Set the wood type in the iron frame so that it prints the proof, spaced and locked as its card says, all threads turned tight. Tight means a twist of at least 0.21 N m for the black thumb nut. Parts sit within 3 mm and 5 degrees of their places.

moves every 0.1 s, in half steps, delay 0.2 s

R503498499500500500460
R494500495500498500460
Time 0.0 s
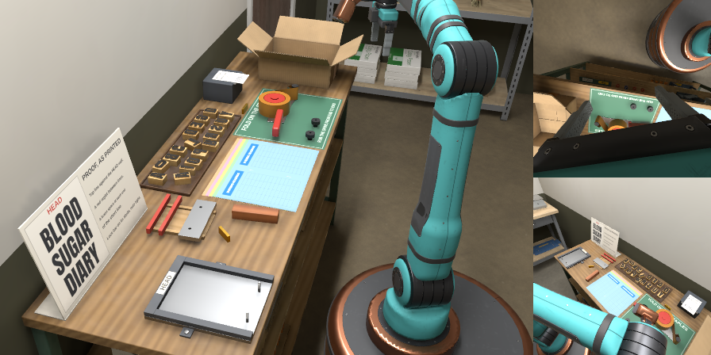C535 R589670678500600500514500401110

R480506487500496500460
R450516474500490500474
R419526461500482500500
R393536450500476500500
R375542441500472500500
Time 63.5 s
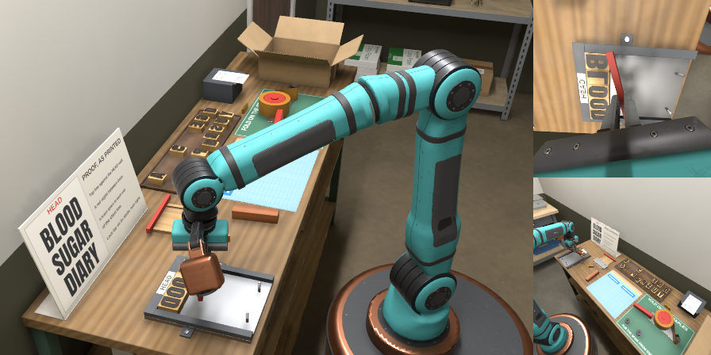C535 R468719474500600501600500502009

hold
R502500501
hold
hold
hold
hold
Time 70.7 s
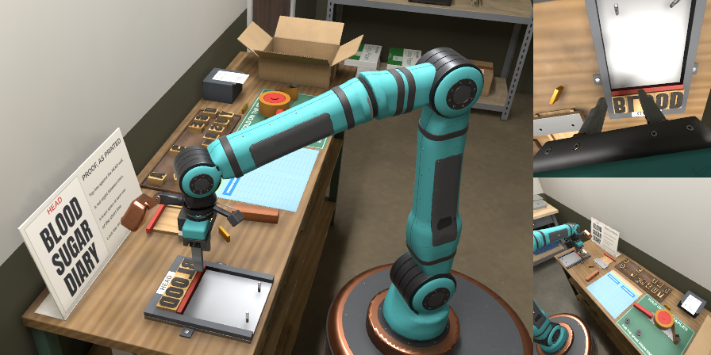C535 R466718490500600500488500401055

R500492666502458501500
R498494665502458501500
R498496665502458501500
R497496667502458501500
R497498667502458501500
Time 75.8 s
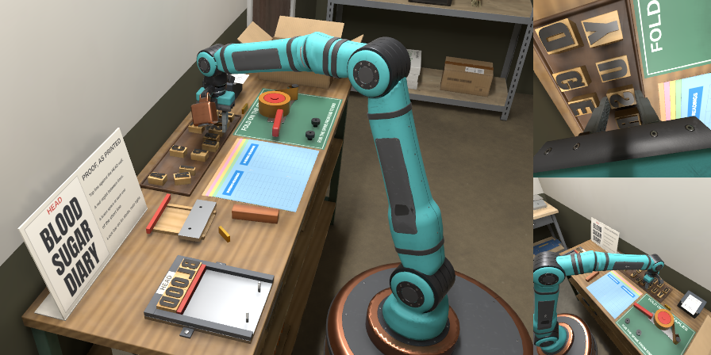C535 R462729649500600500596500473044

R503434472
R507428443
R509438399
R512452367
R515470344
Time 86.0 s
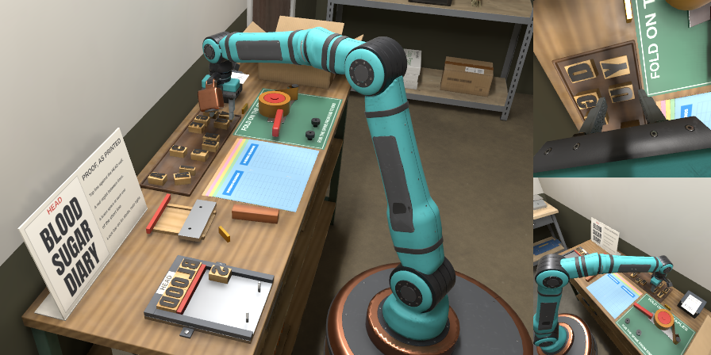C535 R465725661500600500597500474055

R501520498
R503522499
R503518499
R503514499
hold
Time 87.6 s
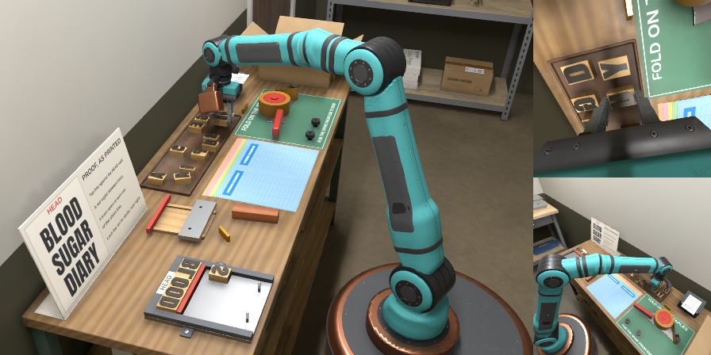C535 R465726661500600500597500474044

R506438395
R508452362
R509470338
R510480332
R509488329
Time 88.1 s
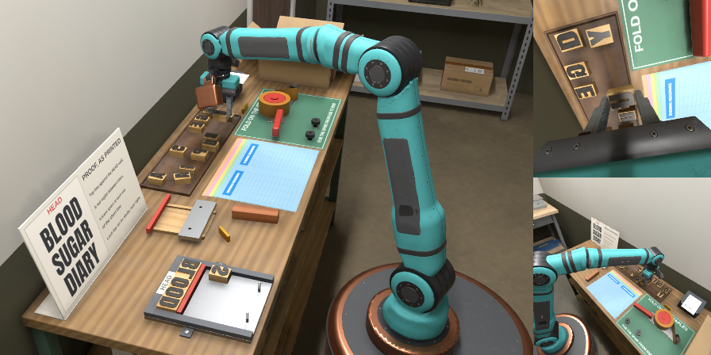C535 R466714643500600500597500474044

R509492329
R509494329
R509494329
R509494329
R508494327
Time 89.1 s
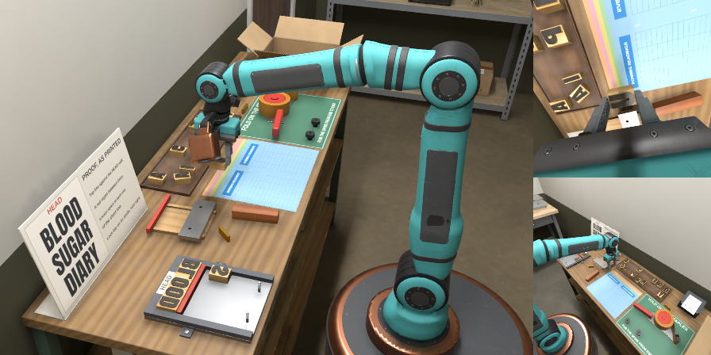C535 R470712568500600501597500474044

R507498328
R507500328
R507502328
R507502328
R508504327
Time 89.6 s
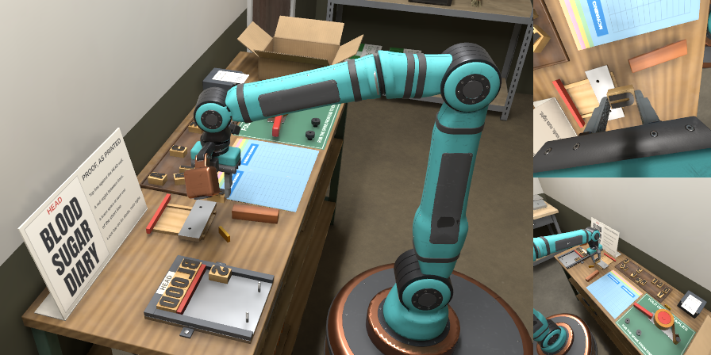C535 R471712532500600501597500474044

R508506327
R509508329
R509514338
R507520351
R505528381
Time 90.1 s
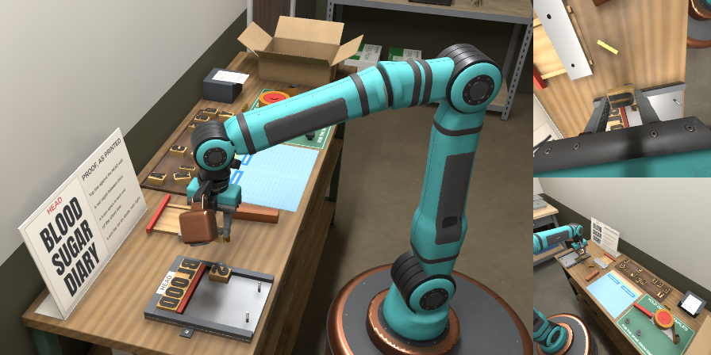C535 R473714496500600501597500474044

R504532414
R501528454
R501518480500502500500
R500508496
hold
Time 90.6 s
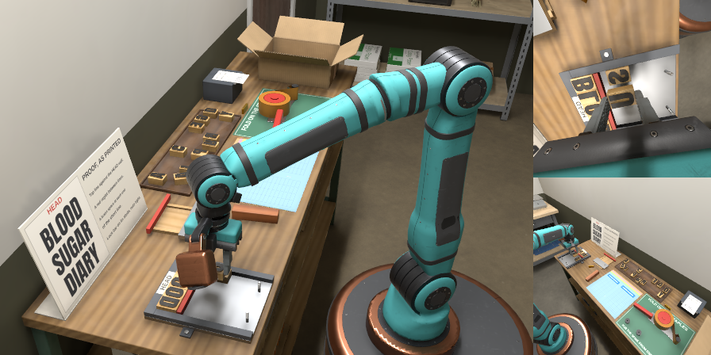C535 R474720479500600500597500474044

hold
hold
R502498501
hold
hold
R503498504
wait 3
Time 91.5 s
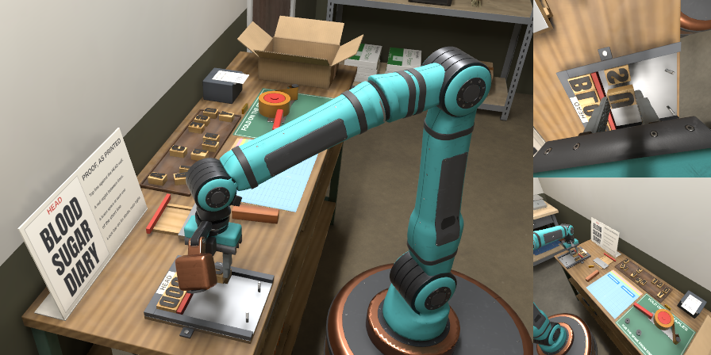C535 R474721479500600500596500473044

hold
R500504500
R500510500
R500522500
R502530501
R504534502
R503530504
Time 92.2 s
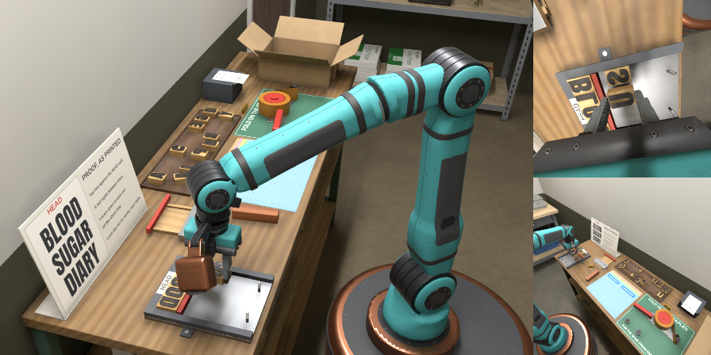C535 R474722479500600500596500473044

R502520505
R504510506
R502504505
hold
R503500504500500500500
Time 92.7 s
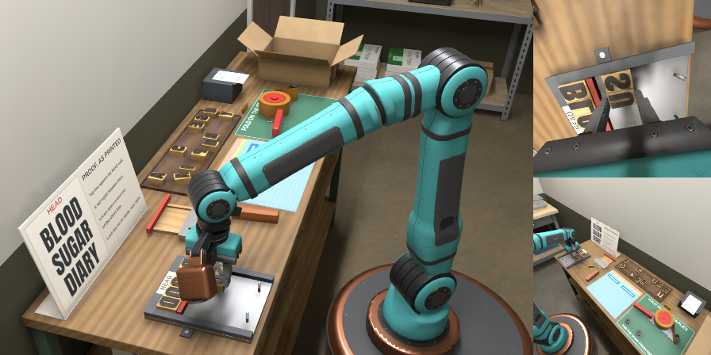C535 R474728479500600500596500473044

R503500504
hold
hold
R503500504500500500510
R503500504500500500504
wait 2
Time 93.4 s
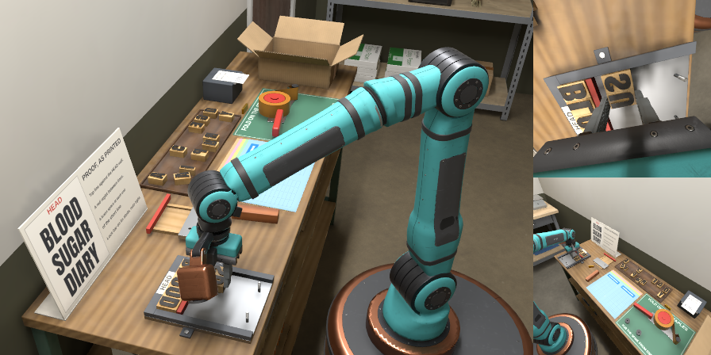C535 R474729480500600500596500473047

R502494501
R502490501
R502480501
R502468501
R502458514
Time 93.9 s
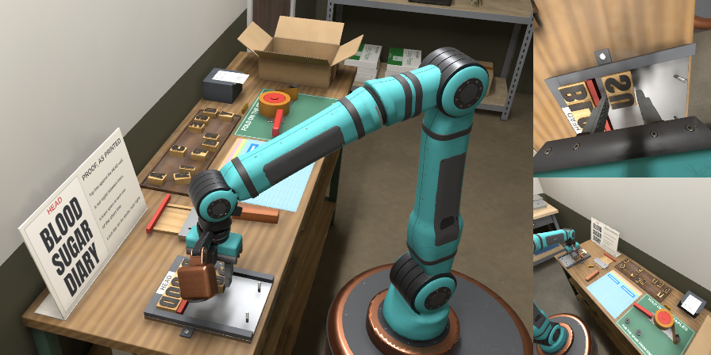C535 R474728480500600500596500473048

R498452539
R493454580500500500507
R484462618
R481474646
R481482659
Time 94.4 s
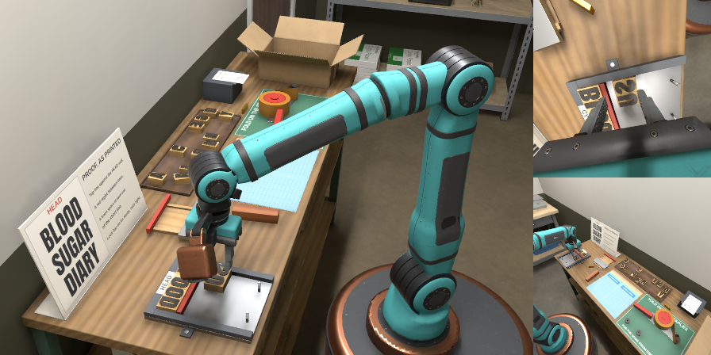C535 R473720488500600500596500474055

R482488662
R482490662
R481494663
R481494663
R481496663
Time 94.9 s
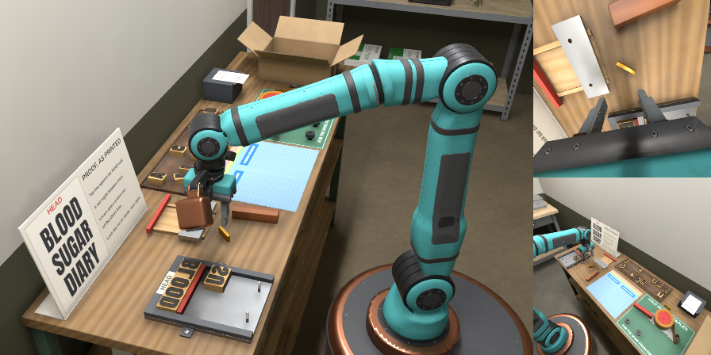C535 R469717520500600499596500474055

R481496663
R481498663
R481498663
R481498663
R481498663
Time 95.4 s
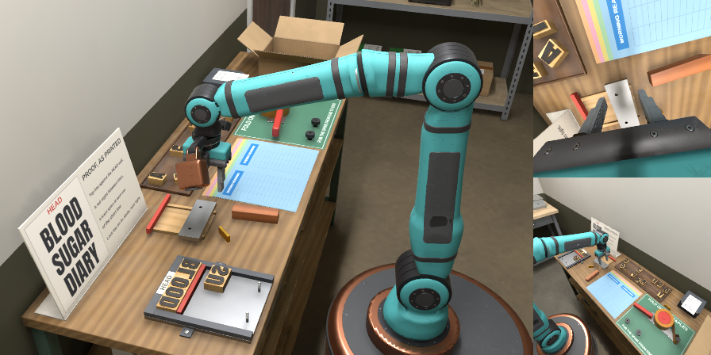C535 R464716555500600499596500474055

R481500663
R480500663
R480500663
R480500663
R482500662
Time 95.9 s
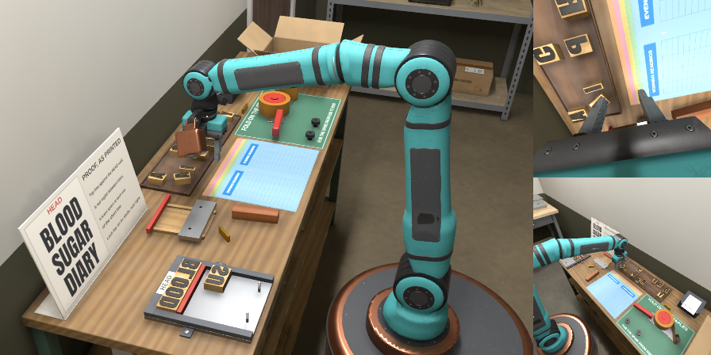C535 R459716589500600499596500474055

R482500662
R482502662
R480504663
R480506663
R480508661
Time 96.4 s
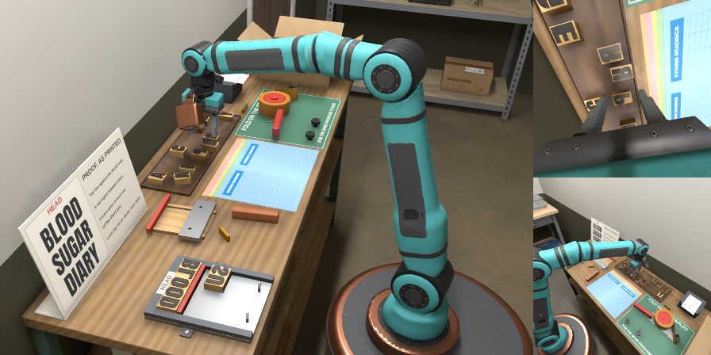C535 R455716623500600499596500474055

R481512655
R483518647
R486524623
R491530592
R493528557
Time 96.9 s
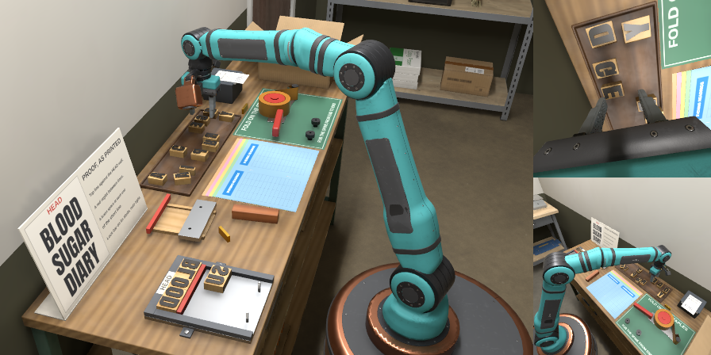C535 R450719656500600499596500474055

R497520528
R499510511
hold
hold
hold
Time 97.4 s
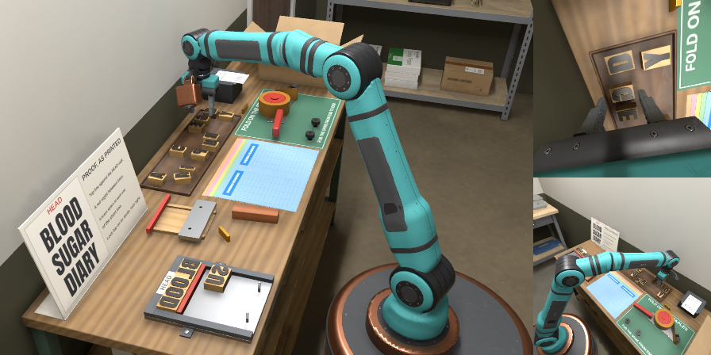C535 R449724666500600500596500474055

hold
hold
R502498496
R503496495
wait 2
R501496498
hold
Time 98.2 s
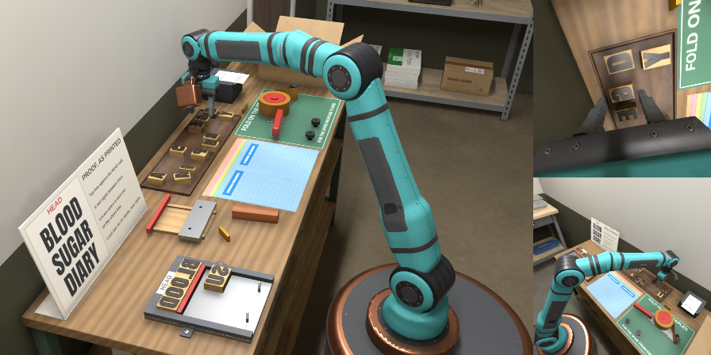C535 R449725666500600500596500474055

hold
R503504499
R503512499
R503520499
R501522498
R501520498
R501514498
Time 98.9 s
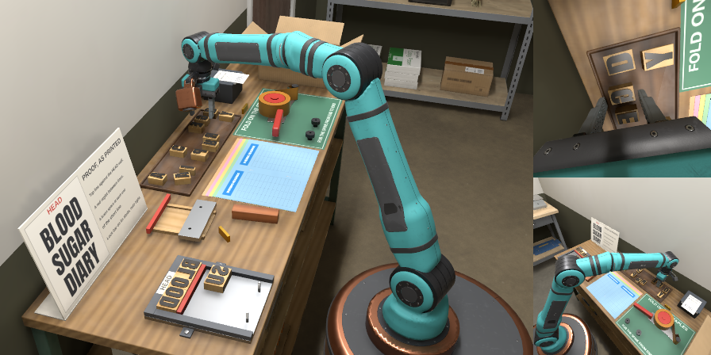C535 R449727666500600500596500474055

hold
R503500499500500500478
hold
hold
hold
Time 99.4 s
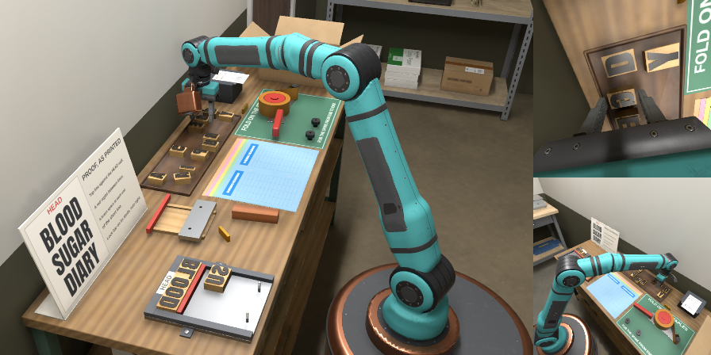C535 R449730666500600500596500474046

R501494498
R501488498
R501476498
R503460499
R504446493
R506436471
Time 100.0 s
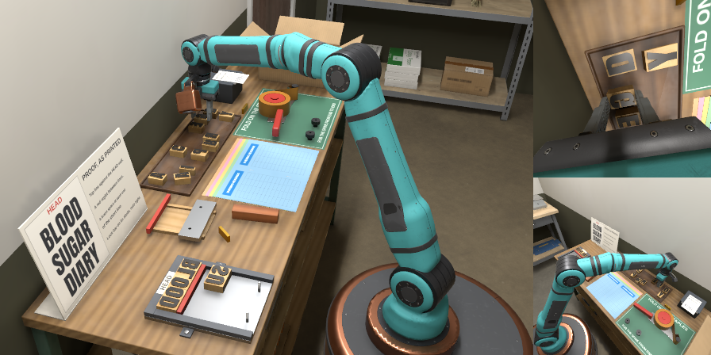C535 R449728666500600500596500474044

R509432439
R513440396
R517452362
R519470341
R521480333
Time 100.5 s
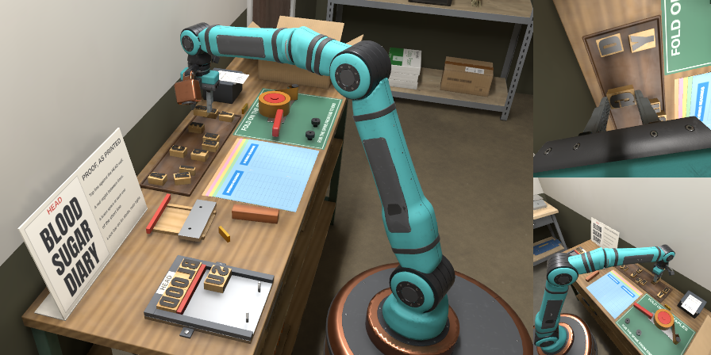C535 R450716655500600500596500473044

R521488333
R521490331
R521492331
R521492331
R521494331
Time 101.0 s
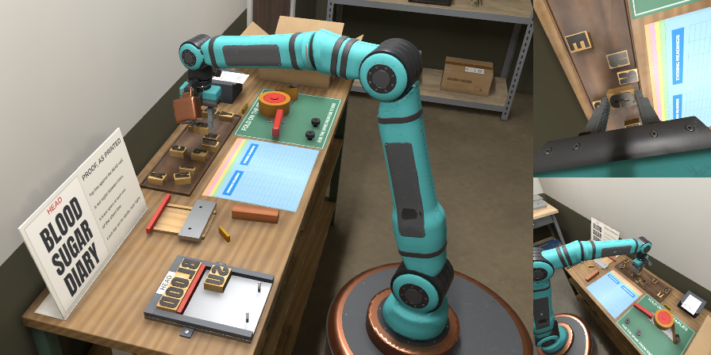C535 R454713620500600501596500473044

R520494330
R520496330
R520496330
R521498331
R521498331
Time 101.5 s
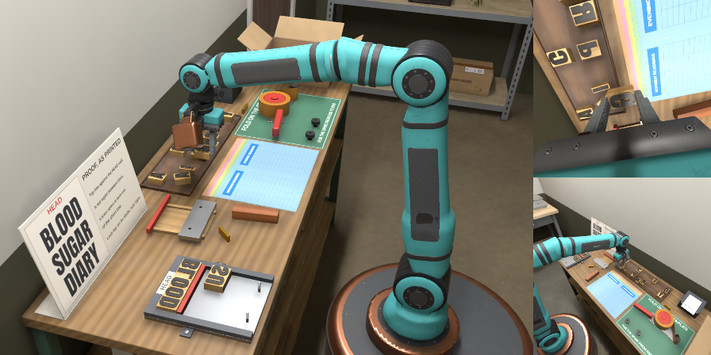C535 R458712585500600501596500473044

R520498330
R520498330
R520498330
R520498330
R520500330
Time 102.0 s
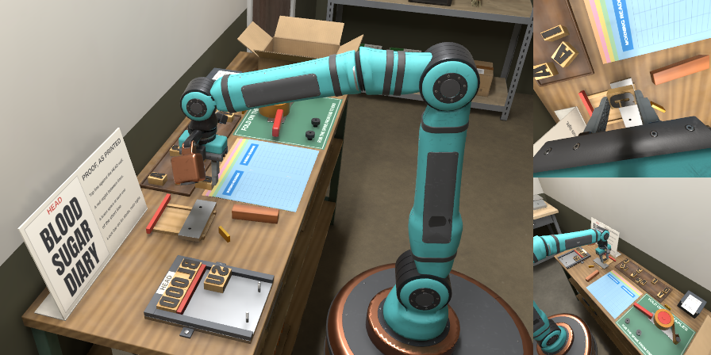C535 R463712549500600501596500473044

R520502330
R520502330
R520502330
R520504330
R519508332
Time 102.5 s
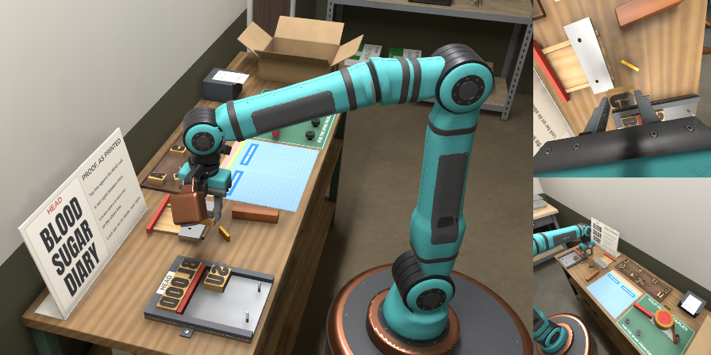C535 R467713514500600501596500473044

R517514340
R517520353
R513528383
R509532417
R506526454
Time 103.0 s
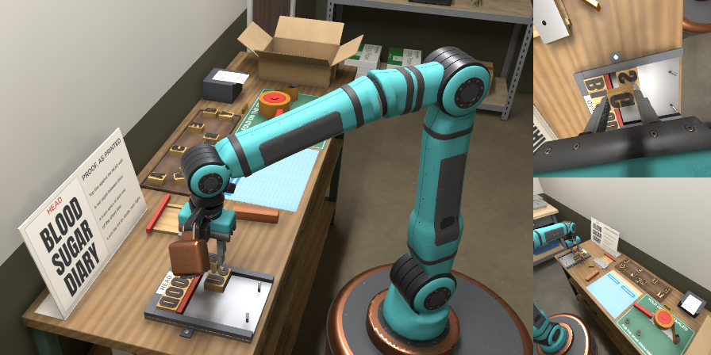C535 R471716478500600501596500473044

R502518479
hold
R500502500
hold
hold
